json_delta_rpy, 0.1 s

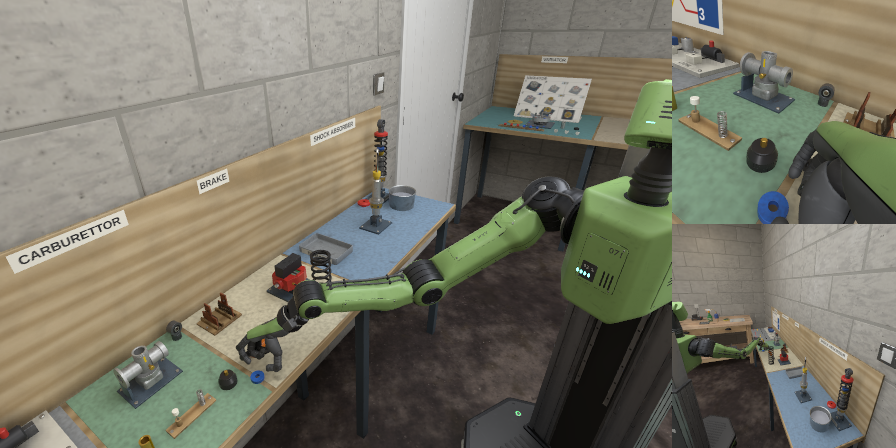R 761 -334 25, 30 25 -92, 65 -76 0, 27, tips 16 18 106, 16 76 107, 6 44 75, -10 40 66. Base. Camera 860 338 768, -38 -79 -48, -89 45 -3

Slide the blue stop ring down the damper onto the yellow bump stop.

{"arm": {"position": {"x": 2.3, "y": 2.0, "z": -7.4}, "rotation": {"roll": 0.1, "pitch": 0.1, "yaw": 0.7}}}
